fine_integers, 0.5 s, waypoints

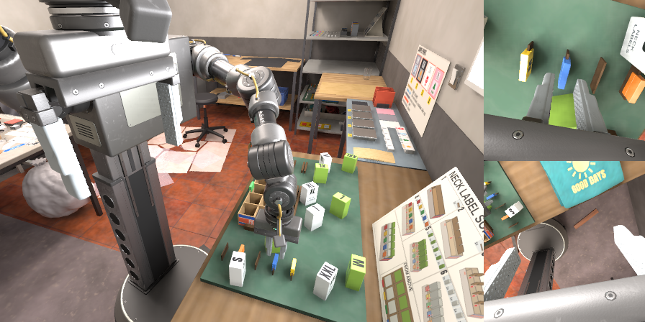R 520 -362 513, 0 0 -100, 0 -100 0, 110. L 568 -55 82, 0 1 -100, -98 -22 0, 24. Base. Camera 746 -505 648, -46 73 -51, 85 52 -1
51979,-36169,51283,-31415,4,9,11000,56845,-5535,8152,-24460,19650,48,2400,0,0,0

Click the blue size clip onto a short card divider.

51966,-36178,51281,-31416,-3,-3,11000,56900,-5603,5286,-24508,19692,-34,2400,15,0,2
